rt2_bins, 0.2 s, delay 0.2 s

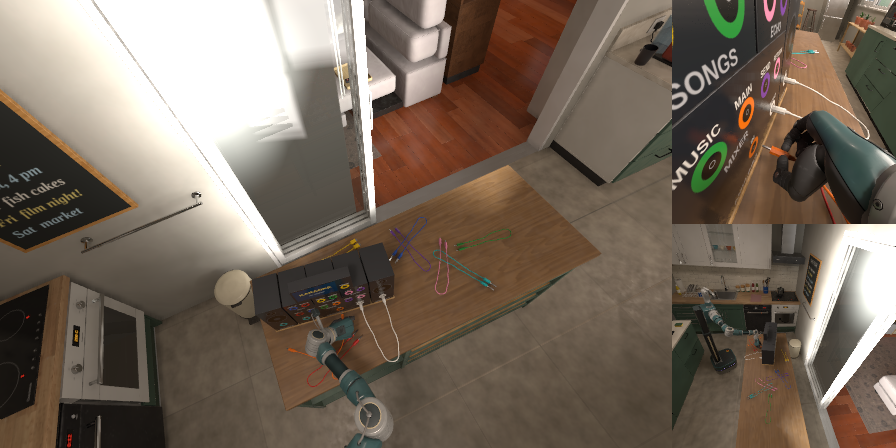R 415 -720 904, 35 -32 -88, -67 -74 0, 0, tips 18 34 106, 19 55 108, 6 45 63, -10 43 56, -22 42 51. Base. Camera 88 -542 2213, 41 -35 -84, -79 -59 -14

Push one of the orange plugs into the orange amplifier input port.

0 130 127 126 129 130 133 255 128 128 128 128 128 128 128 128 128 128 128 128 128 128 128 128 128 128
